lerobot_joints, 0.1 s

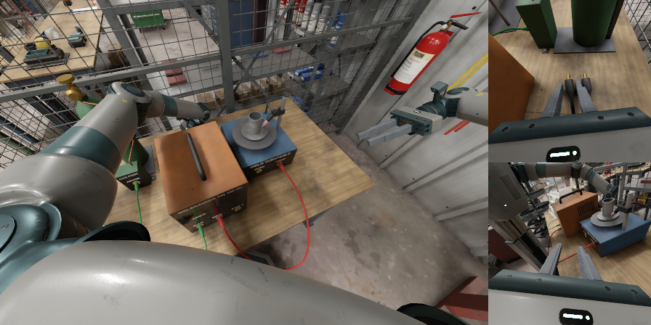R joints 96 47 -122 61 -11 95 -91, 601 -297 294, -41 82 -41, 88 24 -40, 41. L joints 78 32 -124 57 92 -93 -15, 564 492 20, -52 47 -71, 67 74 0, 32. Torso joints 812. Base. Head 14 55. Camera 127 17 706, 55 14 -82, 24 -97 0
{"right_j1.pos": 95.7, "right_j2.pos": 46.5, "right_j3.pos": -122.2, "right_j4.pos": 61.1, "right_j5.pos": -10.7, "right_j6.pos": 94.8, "right_j7.pos": -91.2, "right_grip.pos": 32, "left_j1.pos": 78.4, "left_j2.pos": 32.1, "left_j3.pos": -124.5, "left_j4.pos": 57.2, "left_j5.pos": 91.7, "left_j6.pos": -93.3, "left_j7.pos": -14.8, "left_grip.pos": 25, "t1.pos": 812.4, "forward.pos": 0.0, "left.pos": 0.0, "turn_left.pos": 0.0, "pan.pos": 14.0, "tilt.pos": 55.1}

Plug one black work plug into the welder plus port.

{"right_j1.pos": 95.7, "right_j2.pos": 46.5, "right_j3.pos": -122.2, "right_j4.pos": 61.1, "right_j5.pos": -10.7, "right_j6.pos": 94.8, "right_j7.pos": -91.2, "right_grip.pos": 32, "left_j1.pos": 78.4, "left_j2.pos": 32.1, "left_j3.pos": -124.5, "left_j4.pos": 57.0, "left_j5.pos": 91.7, "left_j6.pos": -93.4, "left_j7.pos": -15.0, "left_grip.pos": 0, "t1.pos": 812.4, "forward.pos": -0.1, "left.pos": 0.1, "turn_left.pos": 0.0, "pan.pos": 14.0, "tilt.pos": 55.1}
